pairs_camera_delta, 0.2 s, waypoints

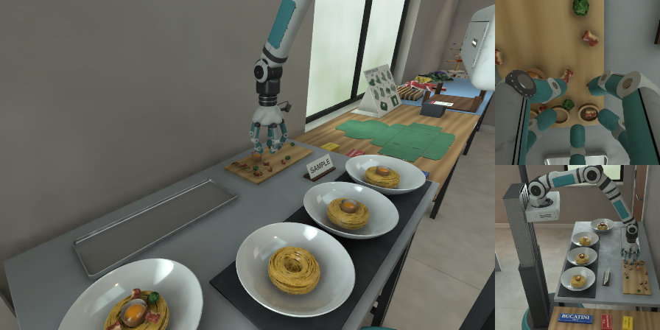R 71 -65 908, 3 89 46, -24 45 -86, 48, tips 0 -32 146, 31 -10 146, 19 26 146, -19 26 147, -31 -10 147. Base. Camera 456, -3 -89 -46

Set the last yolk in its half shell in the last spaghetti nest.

position x=-35 y=-10 z=+57 rotation rx=+0.4 ry=+1.7 rz=+1.1 grip=+1 thumb thumb_x=+0 thumb_y=+1 thumb_z=+1 index index_x=+0 index_y=+0 index_z=+0 middle middle_x=+0 middle_y=+0 middle_z=+0 ring ring_x=+0 ring_y=+0 ring_z=+0 little little_x=+0 little_y=+0 little_z=-1 | base forward=+0 left=+0 turn_left=+0.0
